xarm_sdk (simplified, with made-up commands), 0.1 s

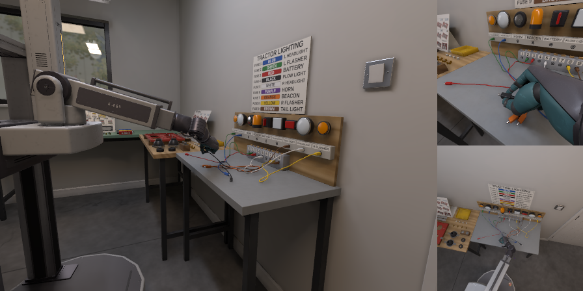R 609 145 858, -18 61 -77, 92 38 9, 0, tips 15 38 122, 17 60 122, 7 32 74, -8 29 65, -17 31 57. Base. Camera 440 -928 1074, 21 96 -17, 98 -21 2
arm.set_servo_cartesian([608.8, 145.0, 858.3, 173.4, -39.3, 116.7])
arm.set_gripper_position(0)
arm.move_thumb(15.0, 37.6, 122.4)
arm.move_index(16.5, 59.7, 121.8)
arm.move_middle(6.5, 32.0, 73.8)
arm.move_ring(-7.9, 28.7, 65.5)
arm.move_little(-16.8, 30.9, 57.0)
base.move(0.0, 0.0, 0.0)

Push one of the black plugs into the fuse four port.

arm.set_servo_cartesian([628.3, 147.6, 871.6, 174.7, -40.7, 106.3])
arm.set_gripper_position(4)
arm.move_thumb(16.0, 51.6, 117.4)
arm.move_index(17.5, 49.7, 118.8)
arm.move_middle(6.5, 32.3, 71.0)
arm.move_ring(-7.8, 28.7, 62.5)
arm.move_little(-16.4, 31.2, 57.1)
base.move(0.1, 0.2, 0.0)
